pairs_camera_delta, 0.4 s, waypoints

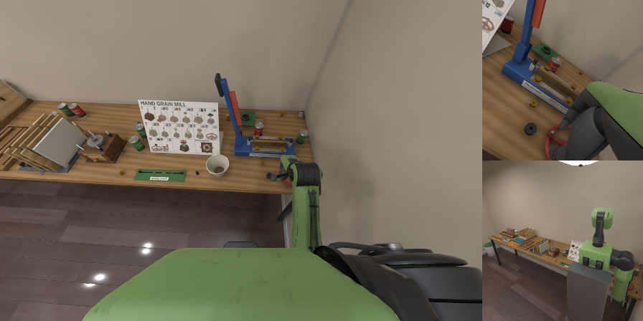R 172 53 674, 0 53 85, 7 -85 53, 14, tips 15 26 124, 15 67 125, 7 43 74, -10 40 66. Base. Head 0 58. Camera 803, 0 -53 -85

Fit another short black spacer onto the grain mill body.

position x=-1 y=-2 z=+1 rotation rx=-0.1 ry=+0.0 rz=+0.0 grip=+1 thumb thumb_x=+0 thumb_y=+0 thumb_z=+0 index index_x=+0 index_y=+0 index_z=+0 middle middle_x=+0 middle_y=+1 middle_z=+0 ring ring_x=+0 ring_y=+0 ring_z=+0 | base forward=-17 left=+0 turn_left=-2.8
